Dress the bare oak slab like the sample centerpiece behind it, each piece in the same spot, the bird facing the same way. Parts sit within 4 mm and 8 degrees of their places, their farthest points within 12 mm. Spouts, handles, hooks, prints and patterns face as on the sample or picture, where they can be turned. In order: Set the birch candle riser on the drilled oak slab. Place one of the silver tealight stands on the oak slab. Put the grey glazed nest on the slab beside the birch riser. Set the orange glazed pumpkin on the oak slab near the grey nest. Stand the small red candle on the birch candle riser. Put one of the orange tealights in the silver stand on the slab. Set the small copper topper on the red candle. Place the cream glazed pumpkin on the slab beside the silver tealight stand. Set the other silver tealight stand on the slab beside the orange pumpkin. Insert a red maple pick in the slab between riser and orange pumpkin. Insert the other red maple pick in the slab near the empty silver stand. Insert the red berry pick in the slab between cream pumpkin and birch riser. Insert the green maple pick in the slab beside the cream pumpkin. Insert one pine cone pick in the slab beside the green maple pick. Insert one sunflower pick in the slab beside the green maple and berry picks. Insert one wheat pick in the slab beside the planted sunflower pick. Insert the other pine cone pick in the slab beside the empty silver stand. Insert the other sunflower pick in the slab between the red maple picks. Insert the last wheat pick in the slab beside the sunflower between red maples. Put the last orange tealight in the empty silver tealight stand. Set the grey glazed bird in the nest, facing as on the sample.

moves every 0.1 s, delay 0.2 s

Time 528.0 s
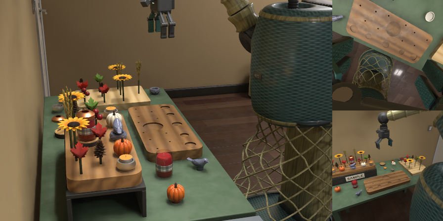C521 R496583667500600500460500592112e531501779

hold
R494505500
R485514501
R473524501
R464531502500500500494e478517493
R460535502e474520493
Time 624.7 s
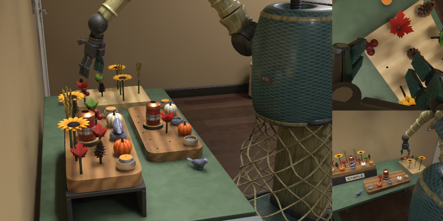C521 R411643751479597514558500581081e510509773

R485513516
R494507506
hold
R501499499500500500500
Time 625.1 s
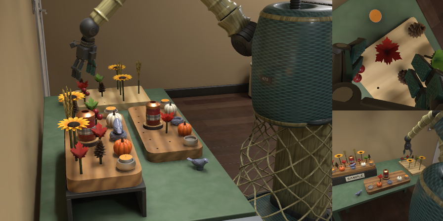C521 R403648760479597515559500581081e504516777

hold
hold
hold
hold
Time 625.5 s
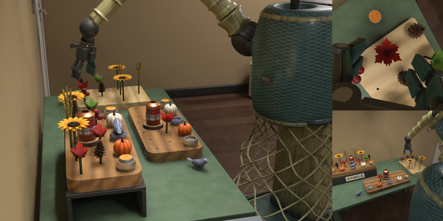C521 R403648760479597515559500581081e504516777

R501498498
hold
hold
hold
R499510500
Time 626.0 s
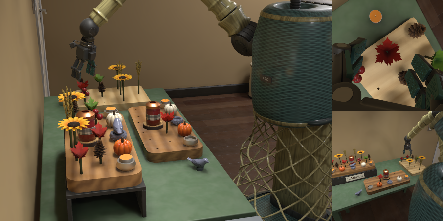C521 R403648759479597515559500581081e504516776

R496520501
R495523502
R496520503
R498513502
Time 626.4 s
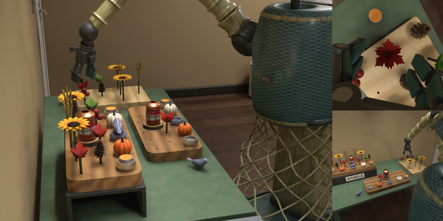C521 R401655760479597515559500581081e500519775

R499505500
R500501500
R501500500
R501500500500500500460
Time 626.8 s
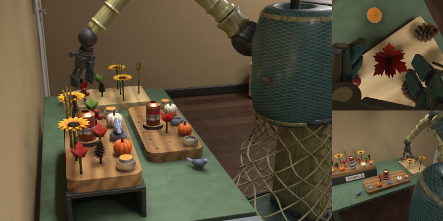C521 R401659760479597515559500581081e498522774

R501499500500500500460
R500499500500500500460
hold
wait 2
R501499499500500500460
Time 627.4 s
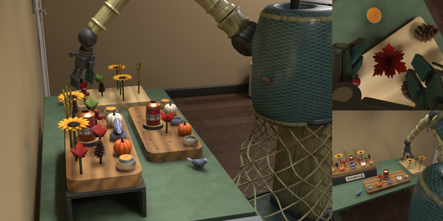C521 R401659760479597515559500581079e498522774

R500500499500500500490
R500500499500500500490
R501500500500500500490
hold
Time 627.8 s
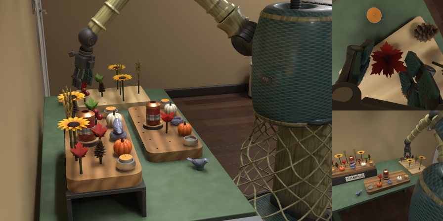C521 R401659760479597515559500581057e498522774

hold
hold
hold
hold
hold
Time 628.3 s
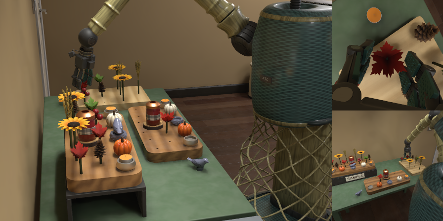C521 R401659760479597515559500581057e498521774

hold
R500500500
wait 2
R500489500e504496504
R501478500e510490507
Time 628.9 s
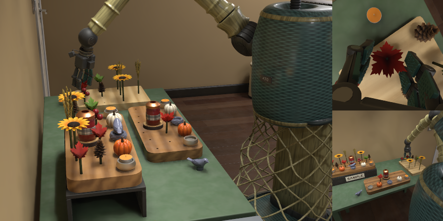C521 R401659760479597515559500581057e498522774

R505468497e515485506
R513464493501499500500e519481504
R525468487501497500500
R535471480500495499500
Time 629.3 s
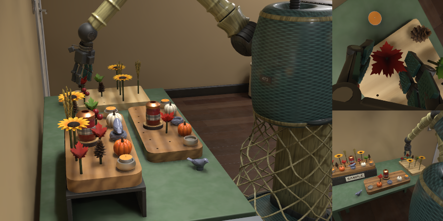C521 R402649760479597515559500581057e504515777

R539477471500494499500
R538482464500493500500e526478489
R536489459500493500500e521482486
R534494457500494499500e517486482
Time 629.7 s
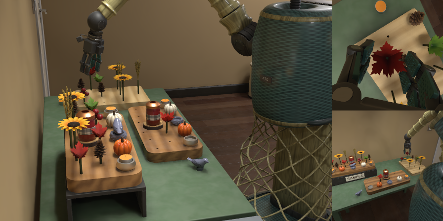C521 R417638750477596514552500585057e517504773

R532497455500494499500e514489480
R531498454500493499500
R530498453499493499500
R530499453499494500500
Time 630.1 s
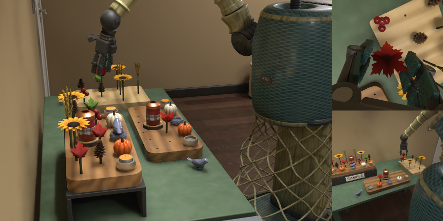C521 R431635731476596512544499590057e524498764

R529500453499494500500e511494477
R530500453500494499500e509496480
R529500454500494499500e510496478
R529500453499493500500e511497476
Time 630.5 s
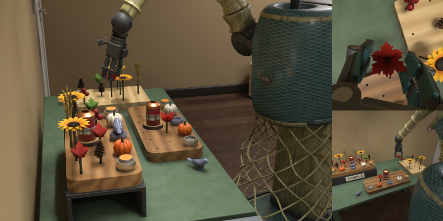C521 R445635711475596510535500594057e530495752

R530500452499493500500e511497477
R530500453499494499500e510498477
R528501453499494499500e509500476
R527501452499493500500e508501476
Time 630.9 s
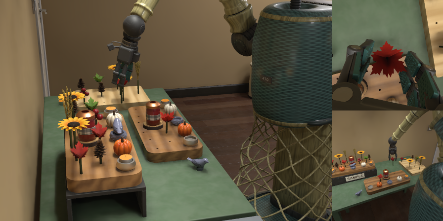C521 R458635690474596507526500597057e536493740

R527501452500493500500e508502475
R526502451500494500500e507503474
R525503451499494499500
R524503451499494499500
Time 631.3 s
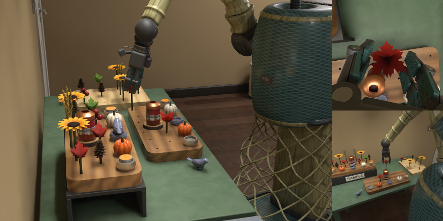C521 R470635670474596505516499599057e540494728

R523503451499494500500
R522504449499494500500e504509472
R520505449500493500500e501511473
R519505449500493500500e502512472
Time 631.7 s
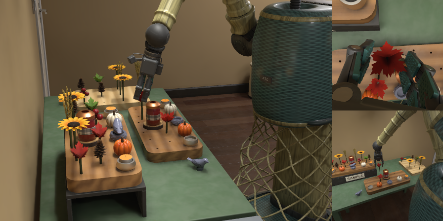C521 R481637648474597502507500600057e543497716

R519505450499494500500e502512472
R519506452499494500500
R514509465499496500500
R508512480499498500500
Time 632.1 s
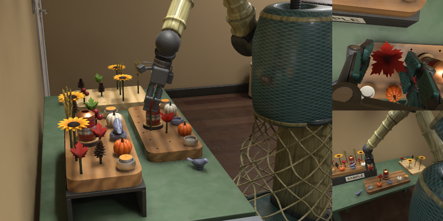C521 R490639626474597500498499600057e544503703

R503508491499498500500
hold
hold
R501500500
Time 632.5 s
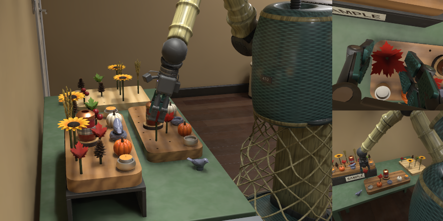C521 R493643617474596498494500600057e545506698

R500500501
R500500501
R500500501
R500500501
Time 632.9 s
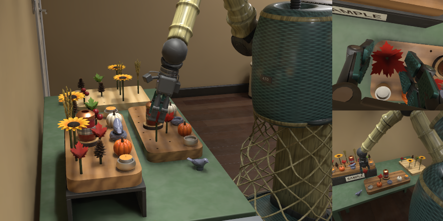C521 R493643618474596498494500600057e545505698

hold
hold
R501507500
R502513499
R502515498
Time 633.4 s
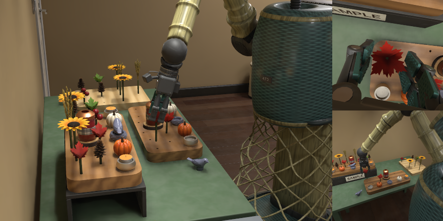C521 R493643618474596498494500600057e545506697

R502513499
R501511500
R498508500
R498506499
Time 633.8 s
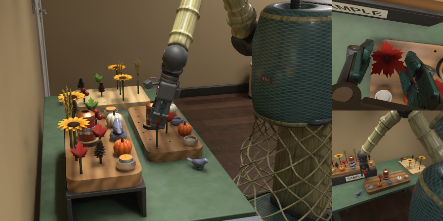C521 R494650617474596498494500600057e545508693

R500504500
R501502500
Re496501502
hold
